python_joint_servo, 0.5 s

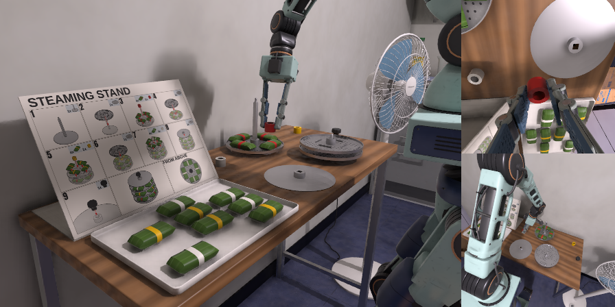R joints 3 32 -7 110 31 50 49, 468 25 151, -6 34 -94, -99 -16 0, 29. Torso joints 403. Base. Camera 11 917 379, 53 -79 -31, -83 -56 1
arm.servo_j([0.053, 0.551, -0.125, 1.926, 0.536, 0.867, 0.856])
arm.gripper.move(0.029)
torso.move(0.403)
base.move(0.000, 0.000, 0.000)

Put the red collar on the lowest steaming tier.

arm.servo_j([0.162, 0.670, -0.179, 1.541, 0.469, 1.149, 0.856])
arm.gripper.move(0.020)
